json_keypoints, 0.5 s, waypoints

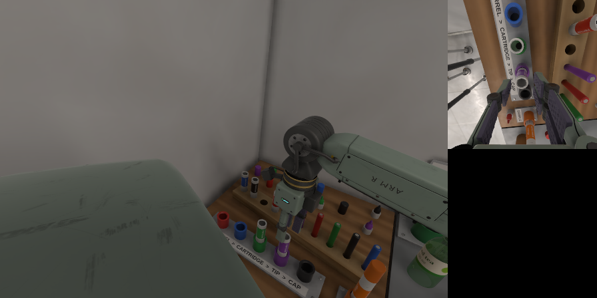R 488 309 934, -1 0 -100, 96 29 -1, 38. Base. Camera 198 80 1364, 39 76 -52, 89 -46 0
{"arm": {"points": [488.7, 309.2, 1054.1, 459.9, 300.8, 934.3, 515.7, 317.6, 933.9]}, "base": [0.0, 0.0, 0.000]}

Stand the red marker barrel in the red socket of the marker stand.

{"arm": {"points": [535.9, 383.6, 1068.8, 508.3, 375.5, 948.7, 564.1, 392.4, 948.9]}, "base": [0.0, -0.1, 0.000]}
